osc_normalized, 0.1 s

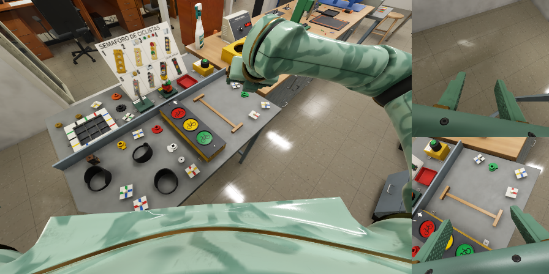R 474 -150 315, 63 -11 -77, -22 -97 -4, 90. L 176 721 77, 0 66 -75, 100 0 0, 46. Base. Camera 107 -3 589, 53 -3 -85, -6 -100 0

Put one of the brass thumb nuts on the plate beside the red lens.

[0.000, 0.000, 0.000, 0.000, 0.000, 0.000, -0.64, 0.000, 0.000, 0.000, 0.000, 0.000, 0.000, 0.16, -0.017, 0.060, -0.046]
